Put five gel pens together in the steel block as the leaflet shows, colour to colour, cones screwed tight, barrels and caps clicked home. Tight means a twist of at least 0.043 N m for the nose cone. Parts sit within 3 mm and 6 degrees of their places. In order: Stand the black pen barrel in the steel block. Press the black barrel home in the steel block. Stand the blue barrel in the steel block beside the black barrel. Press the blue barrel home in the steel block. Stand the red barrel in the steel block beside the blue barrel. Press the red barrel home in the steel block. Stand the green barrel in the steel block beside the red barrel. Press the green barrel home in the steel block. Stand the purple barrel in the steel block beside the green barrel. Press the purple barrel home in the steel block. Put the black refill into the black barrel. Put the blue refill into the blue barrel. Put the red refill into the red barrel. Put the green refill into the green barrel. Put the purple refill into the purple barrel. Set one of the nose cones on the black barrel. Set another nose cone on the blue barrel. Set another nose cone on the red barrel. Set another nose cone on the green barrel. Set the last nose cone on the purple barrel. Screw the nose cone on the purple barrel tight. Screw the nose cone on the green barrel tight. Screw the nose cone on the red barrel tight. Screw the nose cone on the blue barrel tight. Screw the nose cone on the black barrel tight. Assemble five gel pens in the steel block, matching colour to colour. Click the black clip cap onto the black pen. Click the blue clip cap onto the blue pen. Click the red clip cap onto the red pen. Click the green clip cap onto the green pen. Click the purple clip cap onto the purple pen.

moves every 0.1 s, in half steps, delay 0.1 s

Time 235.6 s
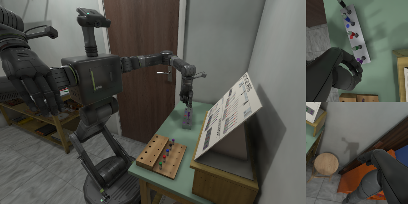C525 R431542335500600500579500439096t515488623i521606624m504606625r487607622l472604602e348540342 L558607455504576436504435424000t516456621i523444624m506445623r490460564l479461557e526542536

L502536501r500500501
L502528501500536500500
L499516502500584500500i500499500e502504494
L497510501500618500500m501495502e505502487
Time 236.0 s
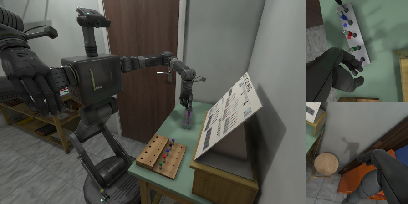C525 R430542335500600500579500439096t515488623i521606624m504606625r487607622l472604602e348540342 L558613455499576435498435424008t515466624i523443625m506444623r490460566l479461559e526544536

L497508501500630500500i500494501m501493503e508502480
L498508504502632501500e511506472
L498508504502630501500i501493502m501491504e510504470
L498508504500630500500i501492502m502490504e513506464
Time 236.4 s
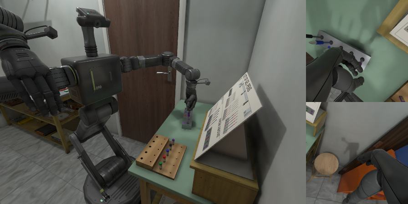C525 R430542335500600500579500439096t515488623i521606624m504606625r487607622l472604602e348540342 L556613456451577458442436450007t515467624i523444624m506445623r490460566l479461559e528544533

L498508506500632500500i501492503e511502463
L498510506500632500500i500492502m502491503e512506460
L498510506502632501500i500491503m501490504e509504463
L500512506502632501500e508504464
